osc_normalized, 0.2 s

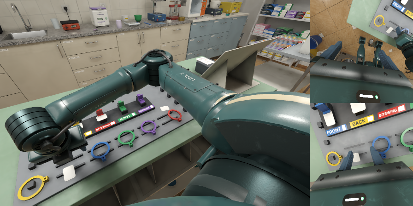R 427 -26 81, 37 -8 -93, -22 -97 0, 51. L 363 206 285, 0 0 -100, 0 -100 0, 110. Base. Head -43 40. Camera 92 -58 464, 56 -52 -64, -68 -73 0

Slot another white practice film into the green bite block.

[-0.139, 0.179, -0.031, -0.021, -0.120, -0.008, 0.07, 0.000, 0.000, 0.000, 0.000, 0.000, 0.000, -1.00, 0.000, 0.000, 0.000, 0.000, 0.000]
